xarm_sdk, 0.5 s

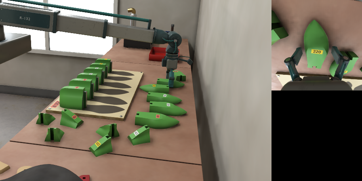R 898 187 13, 0 0 -100, 16 -99 0, 89. Camera 907 -1310 493, -11 94 -33, 99 14 5
arm.set_servo_cartesian([897.7, 187.1, 12.6, -180.0, -0.1, 9.3])
arm.set_gripper_position(785)

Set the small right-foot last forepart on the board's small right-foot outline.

arm.set_servo_cartesian([897.8, 187.1, 12.5, -180.0, -0.1, 9.3])
arm.set_gripper_position(431)
